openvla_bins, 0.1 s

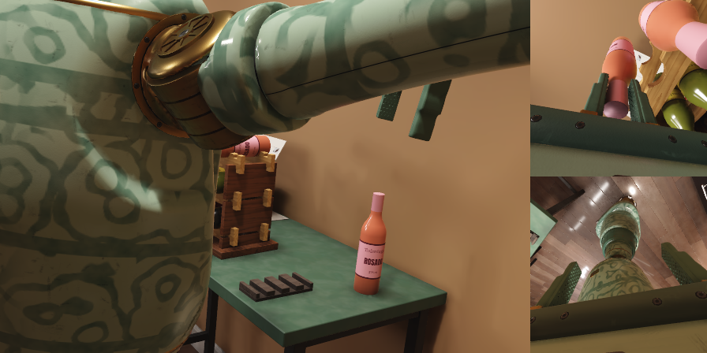R 155 -66 608, -24 94 25, 8 27 -96, 110. L -193 -139 1409, 72 -10 69, -7 97 22, 28. Base. Camera 495, 9 -98 -20

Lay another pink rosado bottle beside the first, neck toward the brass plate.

128 128 128 128 128 128 255 127 132 129 127 132 129 42 128 128 128
